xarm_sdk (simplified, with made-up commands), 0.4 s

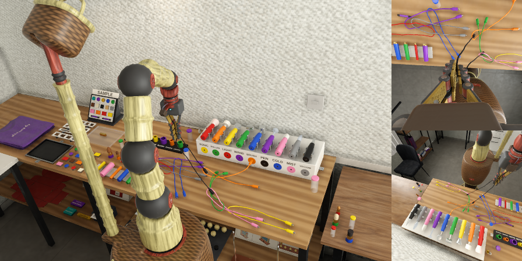R 459 163 330, -1 0 -100, 11 -99 0, 3. Base. Camera -702 -671 1319, 70 44 -57, 46 -88 -11
arm.set_servo_cartesian([459.5, 162.8, 329.8, 179.8, 0.6, 6.5])
arm.set_gripper_position(20)
base.move(0.0, 0.0, 0.0)

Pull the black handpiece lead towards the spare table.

arm.set_servo_cartesian([479.1, 114.5, 366.3, 179.9, 0.5, 6.5])
arm.set_gripper_position(0)
base.move(0.1, 0.0, 0.0)
